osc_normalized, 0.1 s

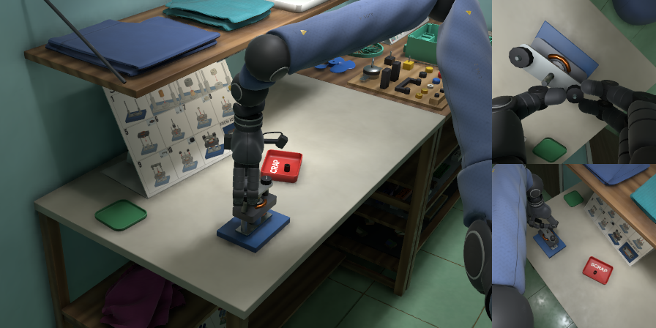R 518 -573 116, 0 0 -100, 6 100 0, 18, tips 0 -22 158, 15 18 161, -15 18 161. Base. Camera 592 629 904, -5 -86 -50, -100 4 3

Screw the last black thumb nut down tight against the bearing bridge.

[0.000, 0.000, 0.000, 0.000, 0.000, 0.000, 0.72, 0.000, 0.000, 0.000, 0.000, 0.000, 0.000, 0.000, 0.000, 0.000, 0.000, 0.000, 0.000]
